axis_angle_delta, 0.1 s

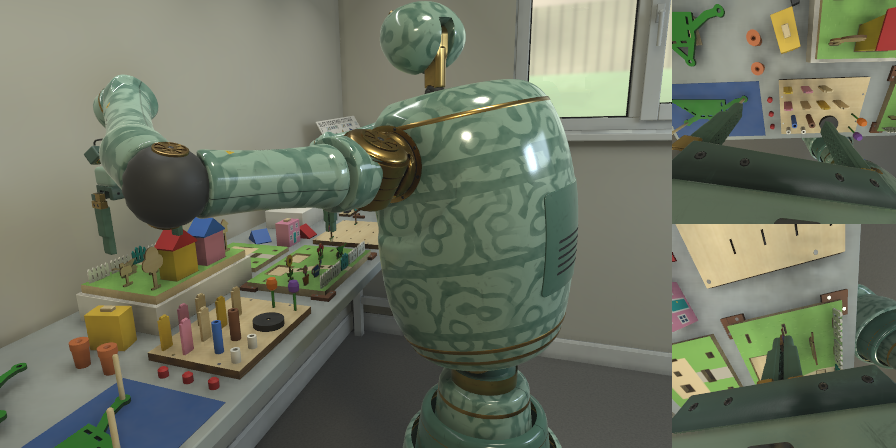R 496 -151 70, 0 0 -100, -97 -26 0, 3. L 404 439 207, 0 0 -100, 0 -100 0, 110. Base. Camera -338 862 420, 61 -75 -25, -79 -62 -5

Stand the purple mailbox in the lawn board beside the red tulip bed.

right position: -0.1 0.2 -1.5; rotation: 0.76 -0.63 -0.18 0.1; gripper: 0.0
left position: 0.0 0.0 0.0
